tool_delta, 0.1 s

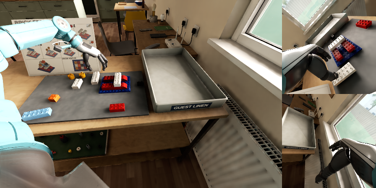R 283 75 131, 0 100 0, 56 0 83, 96, tips 15 -12 123, 21 106 124, 4 106 125. L -238 345 534, 1 100 0, -99 1 -12, 55, tips 15 -12 125, 21 -81 126, 4 -82 125. Base. Camera 425, 0 71 70, 100 0 0

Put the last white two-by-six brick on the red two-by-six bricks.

R500500500 L486518514499500499501t500500500i500500500m500500500 B500500500
